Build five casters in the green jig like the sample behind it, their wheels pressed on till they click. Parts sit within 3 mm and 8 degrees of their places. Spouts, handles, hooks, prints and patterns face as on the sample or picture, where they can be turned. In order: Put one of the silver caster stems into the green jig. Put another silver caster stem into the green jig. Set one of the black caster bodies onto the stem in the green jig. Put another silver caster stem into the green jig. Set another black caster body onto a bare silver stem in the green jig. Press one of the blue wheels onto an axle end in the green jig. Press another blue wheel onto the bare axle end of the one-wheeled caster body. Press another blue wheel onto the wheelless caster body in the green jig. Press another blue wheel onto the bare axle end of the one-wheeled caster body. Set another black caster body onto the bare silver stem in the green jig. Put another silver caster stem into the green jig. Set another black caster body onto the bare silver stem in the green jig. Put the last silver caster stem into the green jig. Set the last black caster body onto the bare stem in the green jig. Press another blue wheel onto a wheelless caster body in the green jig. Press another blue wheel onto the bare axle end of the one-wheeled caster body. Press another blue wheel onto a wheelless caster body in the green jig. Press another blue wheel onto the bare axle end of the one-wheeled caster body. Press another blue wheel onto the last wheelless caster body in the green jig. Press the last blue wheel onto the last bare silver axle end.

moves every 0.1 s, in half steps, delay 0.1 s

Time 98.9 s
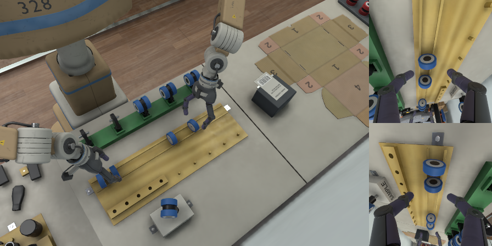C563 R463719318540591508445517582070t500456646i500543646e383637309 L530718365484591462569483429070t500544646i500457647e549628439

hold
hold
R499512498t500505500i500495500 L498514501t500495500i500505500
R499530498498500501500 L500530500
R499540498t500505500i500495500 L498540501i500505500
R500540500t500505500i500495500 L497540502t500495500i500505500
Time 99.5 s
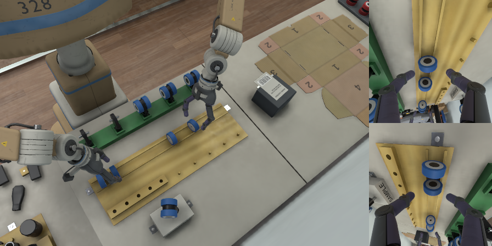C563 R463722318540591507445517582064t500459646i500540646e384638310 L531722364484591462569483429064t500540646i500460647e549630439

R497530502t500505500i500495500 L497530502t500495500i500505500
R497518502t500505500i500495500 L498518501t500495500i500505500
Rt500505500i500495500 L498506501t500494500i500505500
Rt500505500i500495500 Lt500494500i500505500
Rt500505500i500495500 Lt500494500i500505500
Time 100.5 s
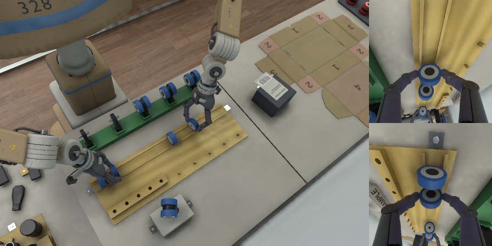C563 R463728318540591507445518582043t500471646i500530647e385641312 L530726364484591462569483429042t500528646i500469647e547633438

R490468531t500531487e493486492 L437434495502506499500t500468486i500546477
R483476547t500531487i500454478e490496494 L413448493502508499500i500546477
R480482560 L397458493500510500500e493492460
R480486565502498499500 L397464493501510502500
R481488567 L393466490501510502500
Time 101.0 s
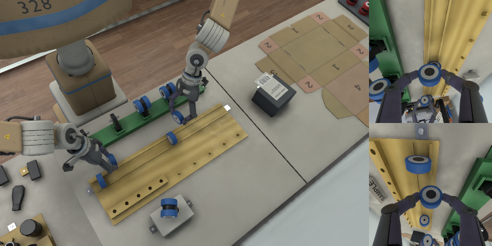C563 R460722329540591507445518582040t500472645i500529646e381640311 L510712363482591463564482425040t500527646i500470646e548628432

R481490567 L396468491500508500500
R481490567500498500500 L395468494500508500500
R481490567 L394474497500510500500
R482490564 L399498505500508500500
R482490561 L407524515501506502500
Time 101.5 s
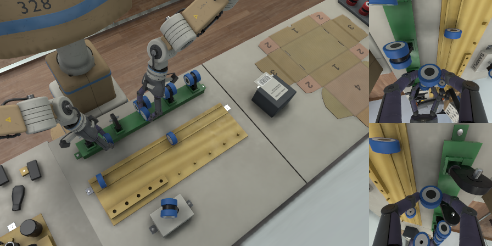C563 R456720344540591507444518581040t500472645i500529646e381643312 L485705361480591465559482421040t500527646i500470646e541629418

R484492553 L424546525
R488494539 L449558532500502500500
R493496527501498502500 L469548527
R497496518 L485532518e492520507
R498496508 L494514510
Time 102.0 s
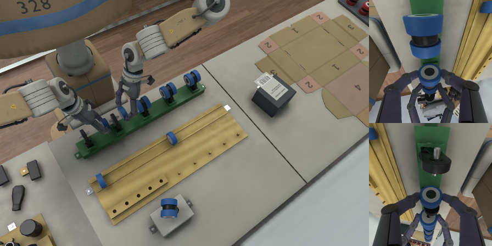C563 R452718356540591508444518581040t500472645i500529646e383646315 L468716367478591466556483419040t500527646i500470646e532640414

hold
hold
L500498500
hold
hold
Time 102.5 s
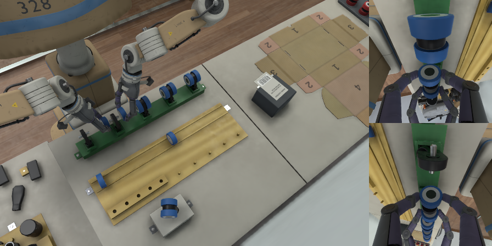C563 R452718357540591509443517581040t500472645i500529646e384646315 L468718368478591466556483419040t500527646i500470646e532641414

hold
hold
R501498502
L499498503
R501496502
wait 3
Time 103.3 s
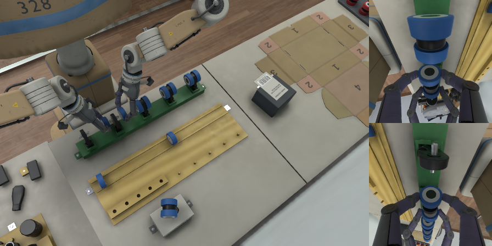C563 R453718357540591508443517581040t500472645i500529646e384646315 L468718368478591466556483419040t500527646i500470646e532641414

R497498502505498493500 L501496502
R496498500508498486500 L501496502498500501500
R496498500512496484500 L498496501498500504500
R498496501510496485500 L497498499
R501496502506498490500 L496498498
